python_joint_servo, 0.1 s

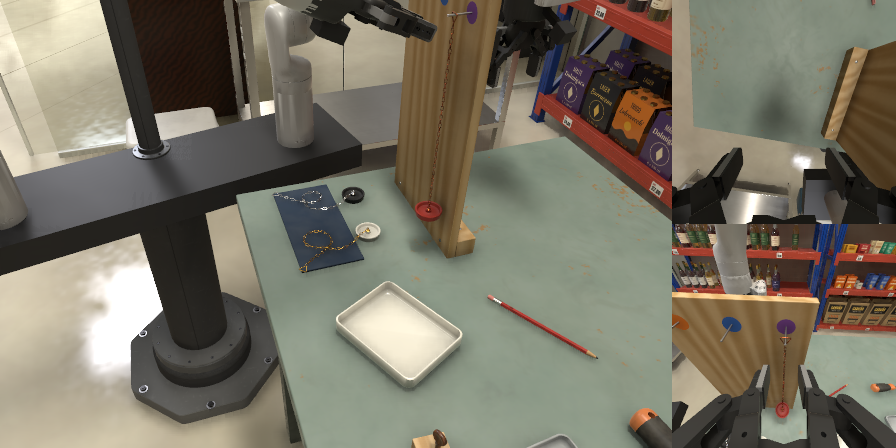R joints 35 40 2 53 -59 51 72, 587 272 396, 14 89 -44, 99 -15 2, 32. L joints -3 30 42 74 -20 83 -136, 505 558 236, 0 0 -100, 0 -100 0, 85. Camera 1149 -136 632, -68 36 -63, 47 88 0
right.servo_j([0.608, 0.697, 0.028, 0.922, -1.030, 0.891, 1.260])
right.gripper.move(0.032)
left.servo_j([-0.051, 0.527, 0.735, 1.299, -0.347, 1.443, -2.380])
left.gripper.move(0.085)

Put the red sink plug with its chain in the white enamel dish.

right.servo_j([0.615, 0.677, 0.014, 0.986, -1.064, 0.816, 1.273])
